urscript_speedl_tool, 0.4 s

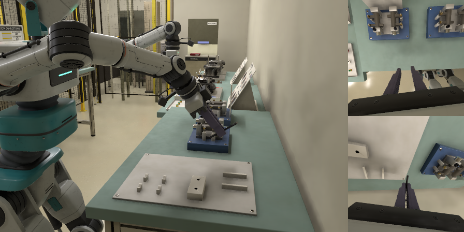R 148 309 897, 59 79 19, 5 -27 96, 5. L -6 255 1396, 0 100 0, -9 0 -100, 34. Base. Camera 1282, 0 28 96, 100 0 0

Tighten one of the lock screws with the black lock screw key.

speedl(in_tool([0.007, 0.081, -0.011, -0.21, -0.12, -1.16]), a=5) # right
rq_move(255) # right
speedl(in_tool([0.000, 0.000, 0.000, 0.00, 0.00, 0.00]), a=5) # left
rq_move(187) # left
set_base([0.000, 0.000, 0.000])
